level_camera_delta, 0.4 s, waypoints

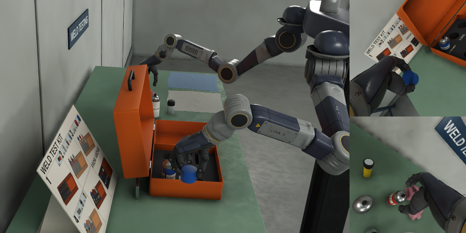R -86 700 1981, 0 100 0, -99 0 17, 66, tips 15 6 124, 24 87 125, 6 88 125, -10 41 66, -22 39 59. L 83 625 1064, 0 100 0, 94 0 -34, 37, tips 15 -20 124, 24 -72 125, 6 -72 125, -10 -43 56, -22 -42 51. Base. Camera 837, 3 40 92, 100 -7 0

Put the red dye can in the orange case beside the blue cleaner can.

R500507499500500500495t500506500i500496500m500497499r500500500l500500499 L500500500500500500485t501486497i499508498m500506498r499500500l500500500 B500500500
